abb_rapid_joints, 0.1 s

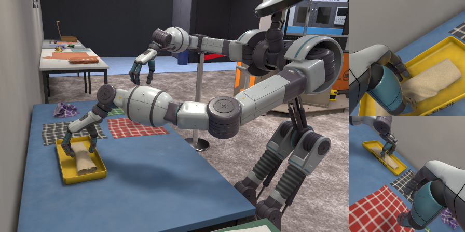R joints 108 84 -75 125 77 -57 26, 625 -352 1095, 9 4 -100, 94 34 10, 49, tips 21 23 154, 30 93 155, 6 93 155. L joints 95 11 -69 61 35 -69 53, 970 -39 897, 2 -1 -100, -100 -5 -1, 55, tips 21 -21 153, 30 -97 154, 6 -96 154. Torso joints 453. Base. Camera 1045 1103 1433, -36 -87 -33, -93 37 4
T_ROB_R: MoveAbsJ [107.6,84.1,-74.6,125.5,76.7,-56.9,26.0], vmax, fine, tool0;
T_ROB_R: g_MoveTo 49.1;
T_ROB_R: Set_thumb [21.1,23.4,153.7];
T_ROB_R: Set_index [29.8,92.8,154.8];
T_ROB_R: Set_middle [5.7,93.1,154.5];
T_ROB_L: MoveAbsJ [95.2,11.1,-69.1,61.5,35.2,-69.3,53.4], vmax, fine, tool0;
T_ROB_L: g_MoveTo 54.9;
T_ROB_L: Set_thumb [21.2,-20.9,153.1];
T_ROB_L: Set_index [29.8,-96.6,154.5];
T_ROB_L: Set_middle [5.8,-95.6,154.2];
Set_torso [453.4];
Set_base [0.0,0.0,0.0];

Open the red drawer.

T_ROB_R: g_MoveTo 49.4;
T_ROB_R: Set_thumb [21.3,23.2,153.7];
T_ROB_R: Set_index [29.7,92.8,154.8];
T_ROB_R: Set_middle [5.7,93.0,154.5];
T_ROB_L: MoveAbsJ [95.9,11.1,-68.6,61.8,35.5,-70.3,53.0], vmax, fine, tool0;
T_ROB_L: g_MoveTo 56.4;
T_ROB_L: Set_thumb [21.4,-20.0,153.1];
T_ROB_L: Set_index [29.8,-96.0,154.5];
T_ROB_L: Set_middle [5.8,-95.7,154.2];
Set_base [0.1,0.0,0.0];
